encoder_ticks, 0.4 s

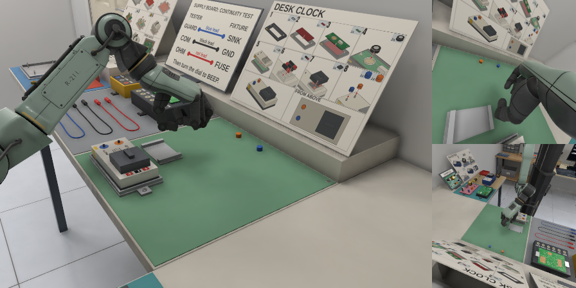R joints -74 9 116 -30 -94 38, 311 460 71, 7 3 -100, 90 42 7, 17, tips 22 31 129, 23 81 131, 8 53 89, -13 48 79. Torso joints 661. Base. Camera 712 -220 439, -38 80 -45, 90 43 0
1211,2146,3373,1711,975,2479,17,22,31,129,23,81,131,8,53,89,-13,48,79,661,0,0,2048

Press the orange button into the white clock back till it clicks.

1192,2313,3127,1622,936,2672,17,22,31,129,23,81,131,7,52,90,-13,48,79,661,0,0,2048
